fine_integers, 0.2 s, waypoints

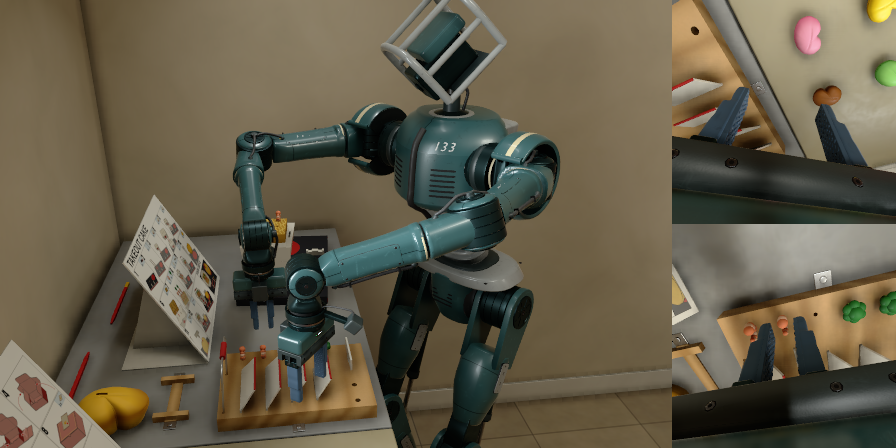R 500 -116 106, -1 0 -100, -81 58 1, 21. L 600 166 151, 0 -1 -100, 95 32 0, 68. Base. Camera 1170 904 836, -61 -70 -38, -75 66 -2
49953,-11643,10578,14332,-27810,-91,2056,60013,16632,15123,18300,25491,-68,6802,0,0,0

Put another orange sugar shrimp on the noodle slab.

51296,-10428,8578,14415,-27867,-54,2056,60039,16658,15089,18301,25489,-75,6802,-49,-37,-3
